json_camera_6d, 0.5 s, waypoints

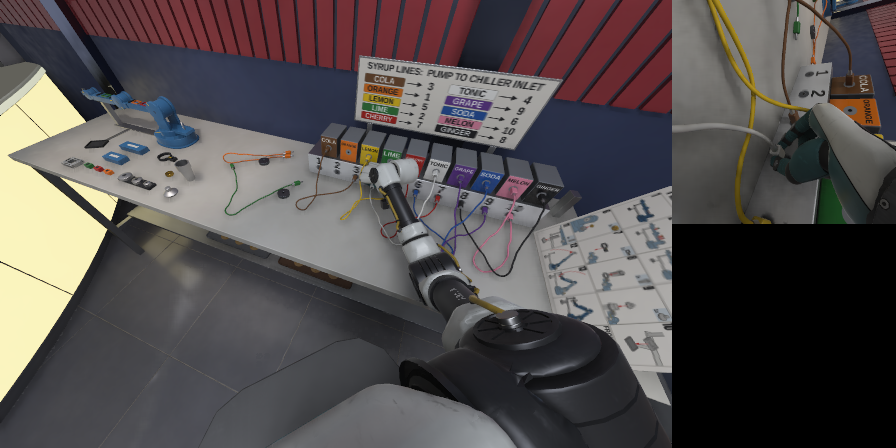R 141 -153 865, 25 9 97, -91 -32 26, 2, tips 17 34 124, 16 57 126, 6 46 62, -10 44 56, -22 42 51. Base. Head -25 48. Camera 600, 1 -65 -76
{"arm": {"position": [0.141, -0.153, 0.865], "rotation": [-0.333, 0.943, -0.002, -0.910, -0.321, 0.262], "gripper": 0.002, "thumb": [0.017, 0.034, 0.124], "index": [0.016, 0.057, 0.126], "middle": [0.006, 0.046, 0.062], "ring": [-0.010, 0.044, 0.056], "little": [-0.022, 0.042, 0.051]}, "base": [0.000, 0.000, 0.000], "head": [-0.436, 0.838]}

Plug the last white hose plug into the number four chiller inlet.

{"arm": {"position": [0.141, -0.148, 0.862], "rotation": [-0.333, 0.943, 0.004, -0.908, -0.322, 0.267], "gripper": 0.001, "thumb": [0.020, 0.070, 0.107], "index": [0.023, 0.022, 0.107], "middle": [0.006, 0.046, 0.063], "ring": [-0.010, 0.043, 0.056], "little": [-0.022, 0.042, 0.051]}, "base": [0.000, 0.000, 0.000], "head": [-0.436, 0.838]}
